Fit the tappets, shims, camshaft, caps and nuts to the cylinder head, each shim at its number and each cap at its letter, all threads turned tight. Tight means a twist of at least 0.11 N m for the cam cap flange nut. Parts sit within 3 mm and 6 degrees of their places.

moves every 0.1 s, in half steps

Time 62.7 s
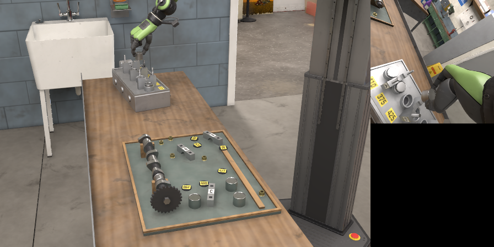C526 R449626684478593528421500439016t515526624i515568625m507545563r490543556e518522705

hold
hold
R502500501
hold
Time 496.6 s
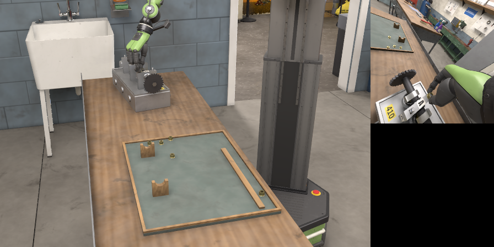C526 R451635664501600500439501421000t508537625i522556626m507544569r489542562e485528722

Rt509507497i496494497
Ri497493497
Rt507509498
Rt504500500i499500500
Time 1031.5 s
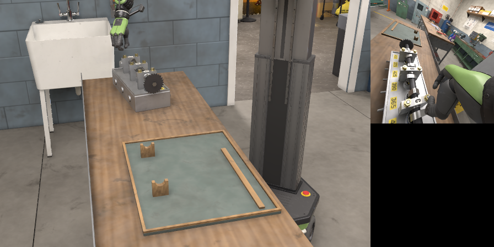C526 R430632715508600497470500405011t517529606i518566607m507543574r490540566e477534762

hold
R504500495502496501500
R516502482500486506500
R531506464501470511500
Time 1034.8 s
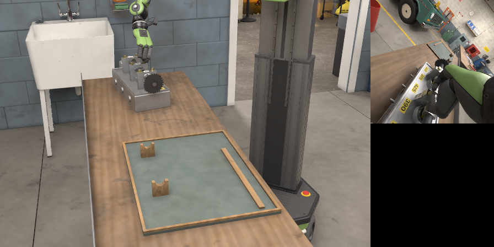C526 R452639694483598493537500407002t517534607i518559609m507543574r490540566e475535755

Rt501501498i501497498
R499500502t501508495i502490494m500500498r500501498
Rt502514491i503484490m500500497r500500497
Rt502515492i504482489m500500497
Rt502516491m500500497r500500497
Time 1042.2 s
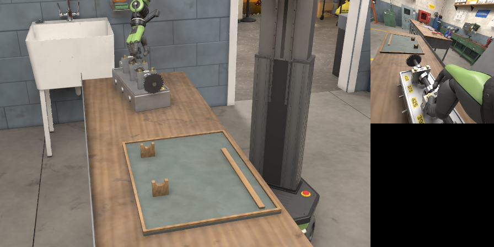C526 R452634695525596488456500410011t517529607i518565608m506543574r490541566e477533761

R502484501e500484500
hold
hold
hold
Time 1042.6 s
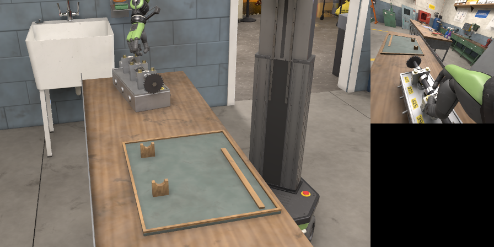C526 R453632695525596488456500410011t517529607i518565608m506543574r490541566e477531761

hold
B500500501
B503500511
B508500527
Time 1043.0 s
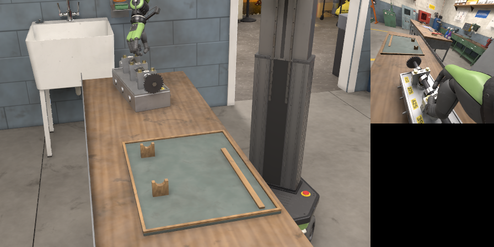C526 R453632694525596488457500410011t517529607i518565608m506543574r490541566e477531760

R500500494 B512500542
B513501544
B509500533
hold
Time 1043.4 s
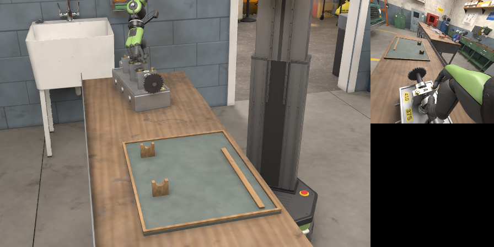C526 R454632673526596490466500406011t517529607i518565608m506543574r490541566e471531741

R502498510
hold
hold
hold
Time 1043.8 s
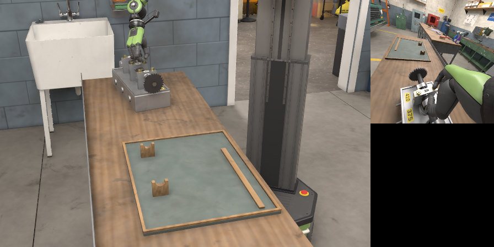C526 R455632673526596490467500405011t517529607i518565608m506543574r490541566e471531741

hold
hold
hold
hold
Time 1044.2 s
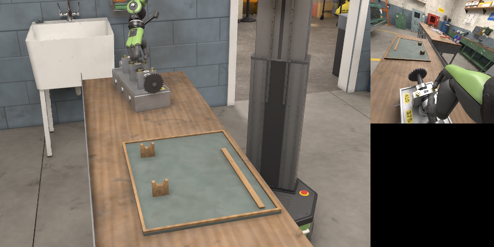C526 R455632672526596491467500406011t517529607i518565608m506543574r490541566e471531742

hold
hold
R500500500502498501500
R498500506500492506500
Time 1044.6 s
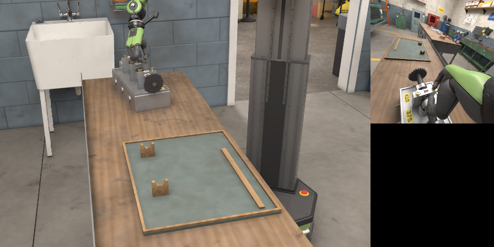C526 R455632672526596491468500405011t517529607i518565608m506543574r490541566e471531741

R494500513499480510500
R487502521501470514500
R482504524501460520500
R478502529500452524500
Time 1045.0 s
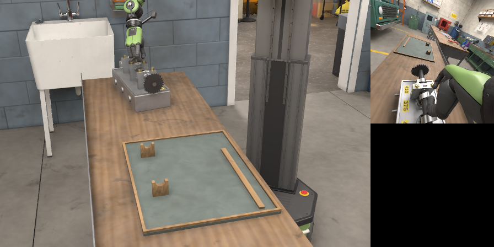C526 R452632677517598496488498401011t517529607i518565608m506543574r490541566e471531741

R475500532499446526500
R474496533498442527500
R474494533496442526500
R475490532495444525500
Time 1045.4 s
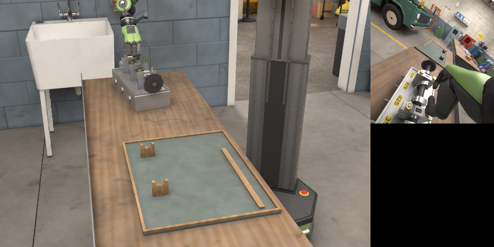C526 R447632683502600498524497403011t517529607i518565608m506543574r490541566e471530739

R477490527495448522500
R482490521494454519500
R486490517494464516500
R491492511497476510500
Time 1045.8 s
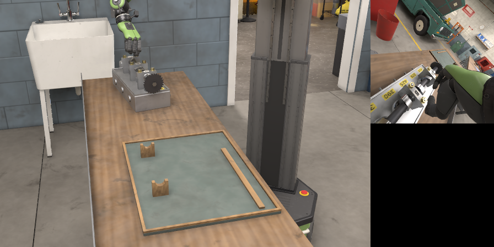C526 R441630688487599490559500419011t517529607i518565608m506543574r490541566e470529737

R495496506499486504500
hold
hold
hold
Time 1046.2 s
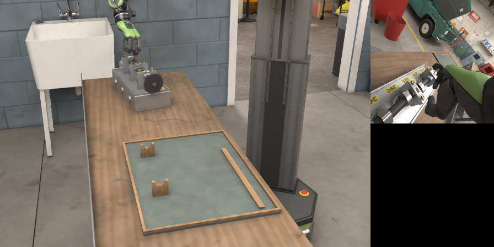C526 R440629689486598489564500423011t517529607i518565608m506543574r490541566e470529736

hold
R501502498
R500512500e500514503
R500528500e500528503
R500542500e500540503
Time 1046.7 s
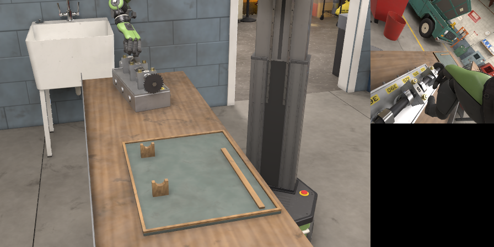C526 R440631689486598489564500423011t517529607i518565608m506543574r490541566e470532736

R498544499e500544500
R498534499e500534500
hold
R503502500
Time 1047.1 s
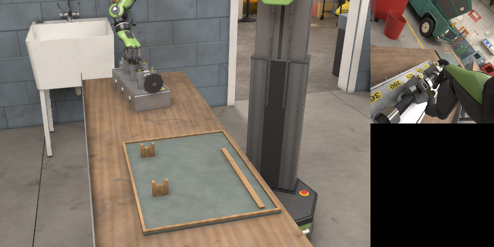C526 R440639689486598489564500423011t517529607i518565608m506543574r490541566e470539736

hold
hold
R500500500
hold
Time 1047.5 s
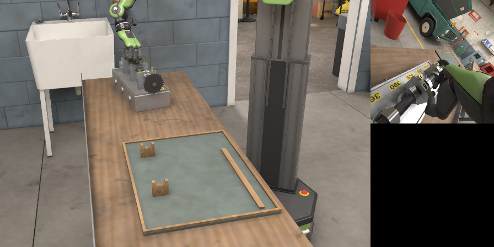C526 R440639689486598489564500423011t517529607i518565608m506543574r490541566e470539736

R497500500499500502500
R497500500497500503500t500503500i500496500
Rt500505500i500495500
Ri501494500
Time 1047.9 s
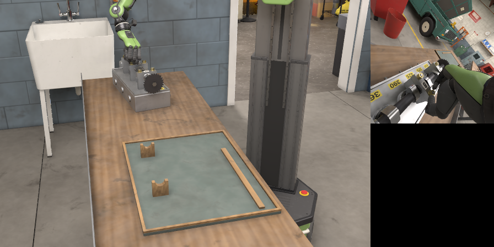C526 R440639689485598488564500423009t517530607i518564608m506543574r490541566e470539737

Ri501494500
Ri501494500
Rt500501500i500500499
Rt500499499i500496498
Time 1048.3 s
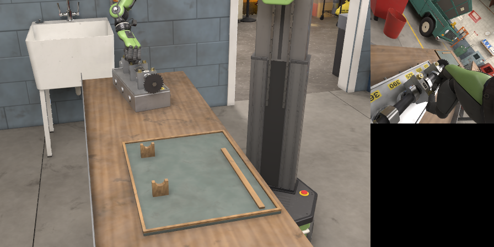C526 R440639688485598488564500423003t517534607i518559609m506543574r490541566e470539737

Rt501507495i502490494m500500498r500500498
Rt502514491i503484490m500500497r500500497
Rt502515491i504482488m500500497
R500502503t502516491i504481488m500500497r500500497
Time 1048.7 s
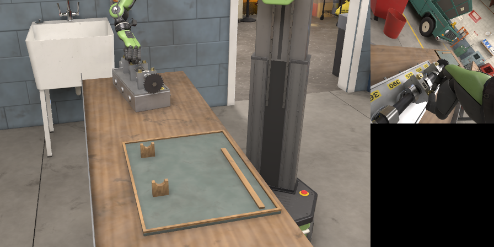C526 R440639688485598488564500423001t518535605i519559608m506544571r490541563e470539737

Ri503481488m500500497r500500497
Rm500500497
Rm500500497r500500497
R500502503
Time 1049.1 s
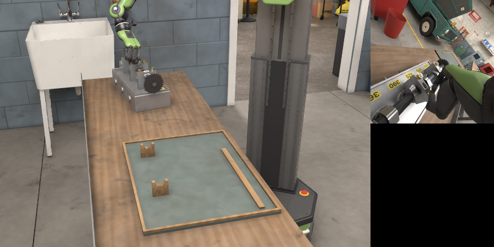C526 R440639688485598488564500423001t518535605i519559609m506544568r490541560e470539737

Ri504481487m500500497r500501497
R500502503504510495500
R499502502506522490500m500500497r500501498
R497502500508528488500
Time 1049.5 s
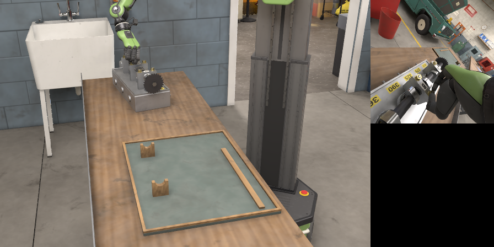C526 R440639688488599492556500417001t518535605i518559609m506544564r490542557e470539737

R496502502508530488500m500501498r500501499
R496502502506530487500
R494502500506530487500
R494502500505522491500
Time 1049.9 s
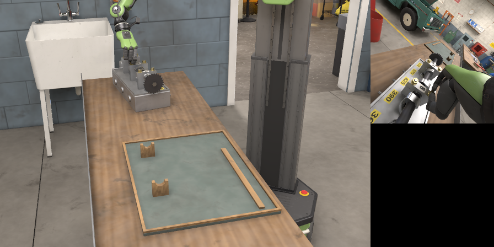C526 R440639689497600498538500408002t518535606i518558609m506545563r490543556e470539737

R496502502502516494500
R496502502501512496500
R495502503501512496500
R495502503501510496500
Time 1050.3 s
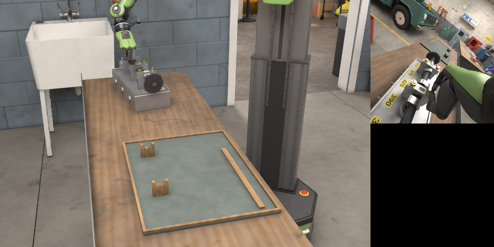C526 R440639689500600500531500405002t518535606i518559609m506545563r490543556e470539738

R495502503501510496500
R495502503501512496500
R495502503501512496500
R495502503501512496500
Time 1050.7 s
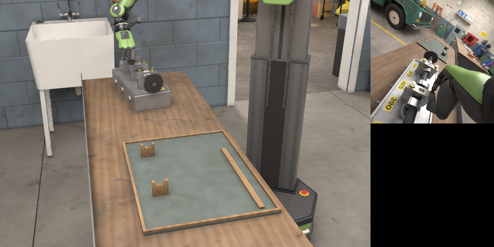C526 R440639689503600500524499403002t517535606i518559609m506545563r490543556e470540738

R495502503501512496500
R495502503501510496500
R495504503501510496500
R495504503501512496500
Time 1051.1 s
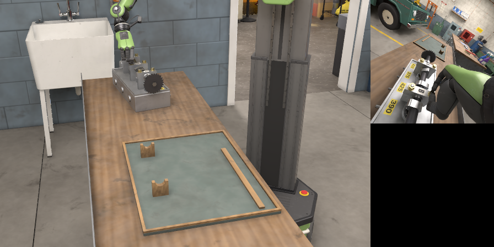C526 R440639689506600501519500402002t517535606i518559609m506545563r490543556e471540739

R495504503501512496500
R495504503501510496500
R495504503501510496500
R495504503501512496500
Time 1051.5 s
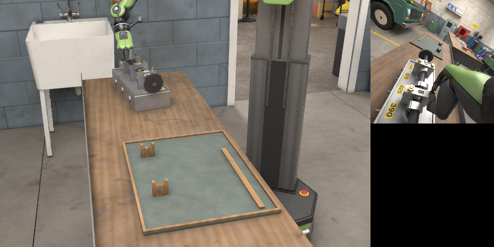C526 R440639689510599501511500401003t517534606i518559609m506545563r490543556e471540739

R495504503501512496500
R496504505501512496500
R496504505500510494500
R496504505500510494500
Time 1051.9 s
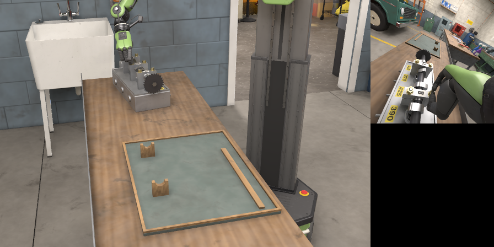C526 R440639689514599500504500400003t517534606i518559609m506545563r490543556e471541740

R496504505500512494500
R496504505501512496500
R496504505501510496500
R496504505500510494500
